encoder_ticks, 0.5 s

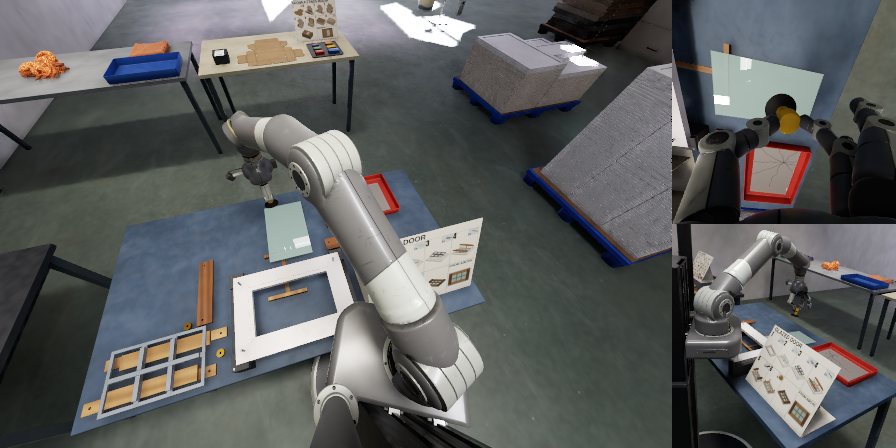R joints -47 53 6 62 -27 77 -4, 517 541 1011, 1 0 -100, 82 57 1, 24, tips 0 -17 171, 30 95 176, 0 30 181, -30 95 176. Torso joints 823. Base. Head 11 57. Camera 9 171 1679, 53 10 -84, 19 -98 0
1515,2646,2116,2752,1737,2925,2005,24,0,-17,171,30,95,176,0,30,181,-30,95,176,823,0,0,2048,2175,2697

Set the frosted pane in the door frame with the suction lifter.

1498,2542,2175,2932,1724,2843,1895,9,0,12,155,30,95,176,0,-20,157,-30,95,176,824,0,0,2048,2174,2697
